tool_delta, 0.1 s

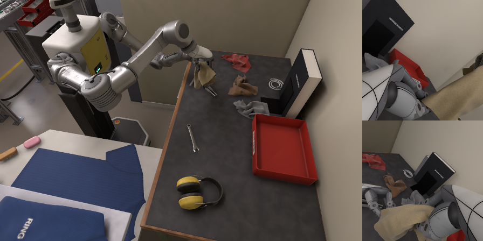R 87 597 755, 0 100 0, 99 0 15, 0, tips 19 50 132, 25 60 135, 6 58 134, -11 56 130. L 113 730 825, -32 14 -94, -95 0 33, 0, tips 17 -44 134, 26 -53 135, 6 -51 135, -11 -52 132. Base. Camera 1820, -1 78 62, 100 1 0

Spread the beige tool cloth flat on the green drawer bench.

R500500500t501514494i497489496m500497498r500500500 L503502484500500500501t502482493i497510496m500504497r500500500 B500500500
